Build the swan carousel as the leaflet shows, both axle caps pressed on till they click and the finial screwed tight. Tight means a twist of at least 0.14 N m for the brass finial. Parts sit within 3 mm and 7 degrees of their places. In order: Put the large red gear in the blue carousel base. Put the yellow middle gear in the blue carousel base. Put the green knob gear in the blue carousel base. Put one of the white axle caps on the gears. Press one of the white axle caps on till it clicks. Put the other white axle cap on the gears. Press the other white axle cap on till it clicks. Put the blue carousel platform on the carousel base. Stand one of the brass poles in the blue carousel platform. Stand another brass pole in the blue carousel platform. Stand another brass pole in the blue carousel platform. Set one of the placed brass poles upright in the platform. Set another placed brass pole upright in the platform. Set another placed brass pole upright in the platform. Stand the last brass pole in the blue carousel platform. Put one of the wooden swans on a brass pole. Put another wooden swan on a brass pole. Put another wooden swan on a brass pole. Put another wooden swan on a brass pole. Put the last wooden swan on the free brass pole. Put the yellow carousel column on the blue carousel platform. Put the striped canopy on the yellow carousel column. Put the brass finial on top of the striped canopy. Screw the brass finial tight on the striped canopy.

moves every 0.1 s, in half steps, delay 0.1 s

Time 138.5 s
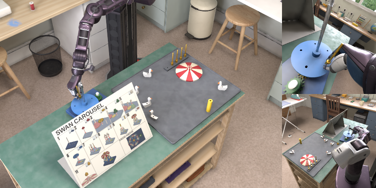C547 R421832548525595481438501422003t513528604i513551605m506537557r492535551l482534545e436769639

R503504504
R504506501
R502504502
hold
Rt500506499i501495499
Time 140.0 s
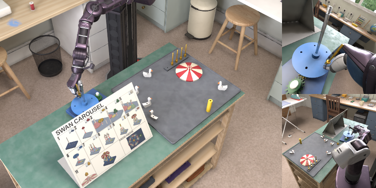C547 R421829548525595481438501422003t513528605i513551606m506537556r492535549l482534545e436766639

hold
R502500502502500500500
R504504499504500497500
R506506499504500497500
R504506499
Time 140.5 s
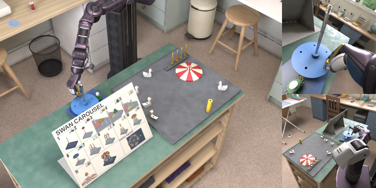C547 R421829548526595482438502422003t513528605i514551606m506537557r492535550l482534545e436768639

R503506504
R503508504
R505506503
R504502501
hold
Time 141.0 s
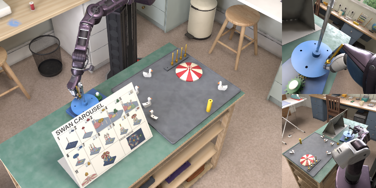C547 R421831548526595483438503422003t512528605i514551605m506537557r492535550l482534545e437769638

hold
R503502504
R503506504
R504506501
hold
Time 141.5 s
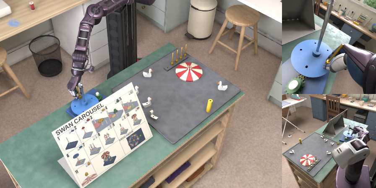C547 R421832548526595483438503422003t512528605i514551605m506537557r492535550l482534545e437770638

R504504501502500500500
Rt501506498
Ri500495498
Rt502508497i500494498m500500499r500500499
R505500503t502509497i501493498m500500498l500501499
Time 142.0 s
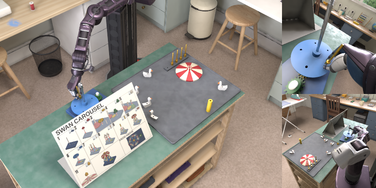C547 R421832548526595483438503422003t513528605i514550605m506537557r492535550l482534545e437770637

R503494504r500500498
R503486504t501508498
R505478503t501507498
R505478503t500505499i500495499
Rm500500501r500500501l500500501
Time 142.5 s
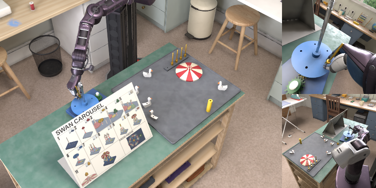C547 R421830548526595484438504422002t513529604i514551605m506537555r492535549l482535544e437768638

Rl500499501
Rt501505499m500500502r500500502
hold
hold
R503504504496500503500
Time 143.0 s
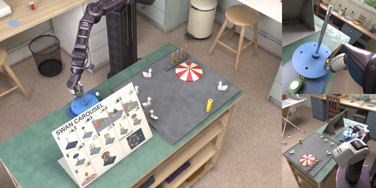C547 R421829548526595484438504422003t513529605i513551606m506537557r492535550l482534545e437768638

R503510504
R503512504496500503500
R502510502
R502506502
hold
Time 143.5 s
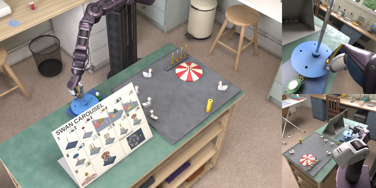C547 R421831548525595482438501422003t513528605i513551606m506537557r492535551l482534545e436768638

hold
hold
R505502503
R505506503
hold
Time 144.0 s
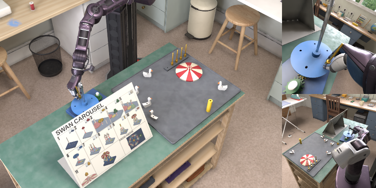C547 R421832548525595481438501422003t513528605i513551606m506537557r492535551l482534545e437769638

R502504502
R502504502
Rt500506498i501494498
Rt499507498i501493498
R504500501t499508498i501492498m500500499r499500499
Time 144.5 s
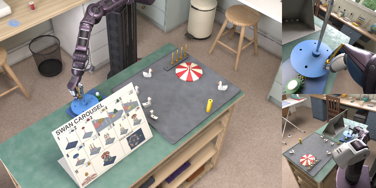C547 R421832548525595481438501422003t514528605i513551605m506537557r492535551l482534545e437769638

R504494501t499509497m500500498r499500498l500501499
R505488503i501492497
R503478504t501507498i501493498
R503478504t501505499i501495498
Rm499500501r500500501l501500501
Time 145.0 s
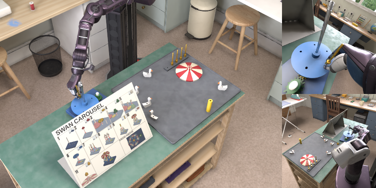C547 R421829548525595481438501422002t512529604i513550606m506537555r491535549l482534544e436768638

hold
Rl501499501
hold
hold
R505502503502500502500
R505508503505500503500
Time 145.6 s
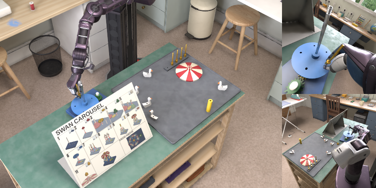C547 R421829548525595482438501422003t512528605i513550605m505537556r491535550l482534546e436767638

R505512503
R505512503
R505506503500500502500
hold
hold
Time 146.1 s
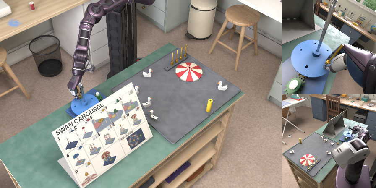C547 R421831548523596484438502422003t512528605i513550605m505537556r491535550l482534546e437768637

R503502504500502500500
R503506504
R505506503
hold
hold
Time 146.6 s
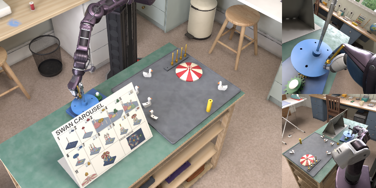C547 R421832548523596483437501422003t513528605i513550605m505537556r491535550l482534546e437768637

Rt501507498m500500501r500500501
Ri501494499
R504500501t502509497i501493498m500500499r500500499
R504494501i501492498l500501499
R504488501m500500498r500501498
R502478502t501507498i500493498l500501499
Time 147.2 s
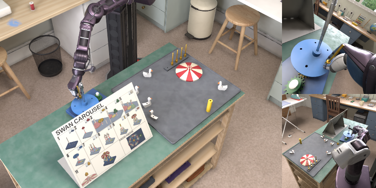C547 R421832548523596483437502422002t513529605i514550605m505537556r491535550l482534545e437768637

R503478504t500505499i500495499
R503486504m500500501r500499501l500500501
hold
Ri501494498m500500502
hold
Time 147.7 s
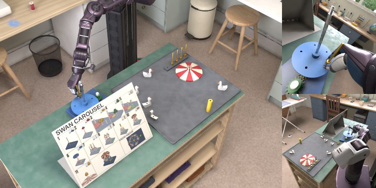C547 R421829548523596484437502422003t513529605i513551606m505537556r491535550l482534545e437766638

hold
R501502504496500499500
R499506504493502497500
R499506504
R502506502
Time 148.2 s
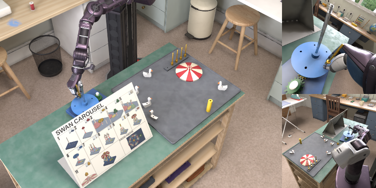C547 R421829548524595481437501422003t513529605i513551606m505537557r491535550l482534545e436766638

R504506501
R504508501
hold
hold
hold
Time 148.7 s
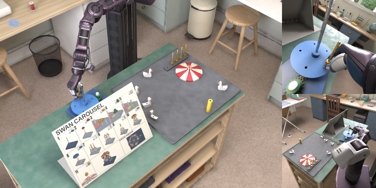C547 R421831548524595480437500423003t513529605i513550605m505537557r491535550l482534545e437767638

R503494504t500507498i501493498l501499500
R503488504t500508498m500500499
R503484504t500507498r500500499l501500499
R502486502t500505498i500495498
Rr500500501l500500501
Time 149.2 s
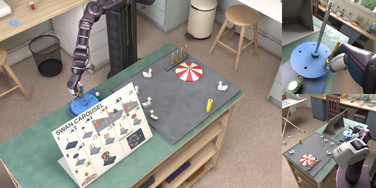C547 R421830548524595481437500423002t513529605i513550606m505537556r492535550l482534545e436766639

R504496501i501495499m500500501r500500501l500500501
hold
hold
hold
R507498505489500498500e488506510
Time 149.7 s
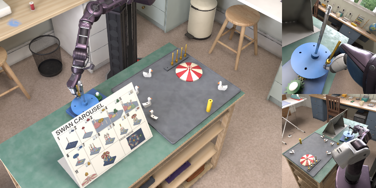C547 R421829548524595481437500423003t513529604i513551606m505537557r492535550l482534546e436766639

R509498504483500495500
R509496504485498495500
hold
hold
hold
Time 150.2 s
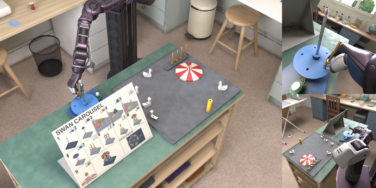C547 R422828548527592473437495422003t513529604i513551606m505537557r492535550l482534546e433766642

hold
R503506504502502502500
R502512502504500501500
R504514501504500501500
R504512501
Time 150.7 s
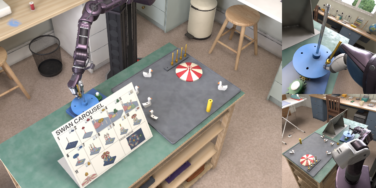C547 R422830548527593474437497422003t513529604i513551606m505537557r492535550l482534546e434767641

hold
hold
hold
R504502501
R504506501
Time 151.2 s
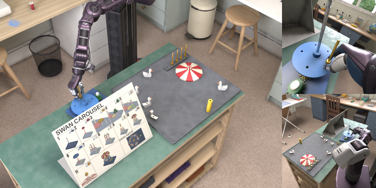C547 R422832548526593475437497422003t513529604i513551606m505537557r492535550l482534546e435768640

R502506502
hold
hold
R502502502498500498500t501506499i501492498
R503498504494500499500i501492497m500500499r500500499l500500499
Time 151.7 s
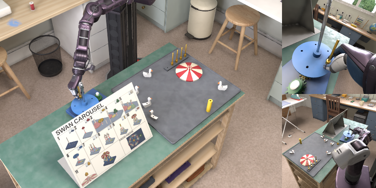C547 R422832548527593474437497422003t513529604i513551606m505537557r492535550l482534546e435769640

R503496504491500498500t501508498i501491497r500501499
R503494504491500498500m500500498r500501498
Rt501507498i501494498
Rt501505499i501496499r499500500
Rm500500501r500499501
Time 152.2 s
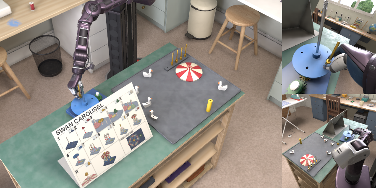C547 R421831548528591470437494423003t513528605i513550605m505537555r492536549l482534545e433768642

Rl501500501
Ri500495498m500500502r500500501
hold
R504500501
hold
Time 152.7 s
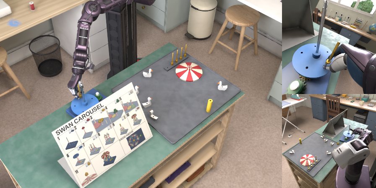C547 R421831548528591470437494423003t513528605i513550605m505537557r491535550l482534546e433768642

hold
hold
Rt500503499i500497499
R502496502t500501500i500500501
Rt500498500i500502500
Rt500496500i500504500
